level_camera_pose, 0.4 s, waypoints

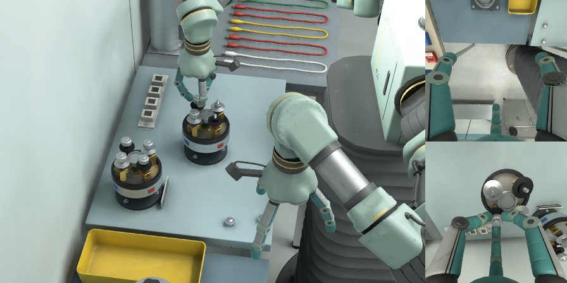R -19 1111 1288, 0 100 0, -68 0 -73, 19, tips 0 -17 147, 16 9 147, -15 9 146. L 137 937 761, 0 100 0, -40 0 92, 142, tips 0 82 147, 71 -41 147, -71 -41 147. Base. Camera 1266, 1 70 71, 100 -2 0
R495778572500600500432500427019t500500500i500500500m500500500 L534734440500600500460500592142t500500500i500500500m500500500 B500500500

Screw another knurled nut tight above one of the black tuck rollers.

R495778572501600500508500400028t500496500i504503500m496502500
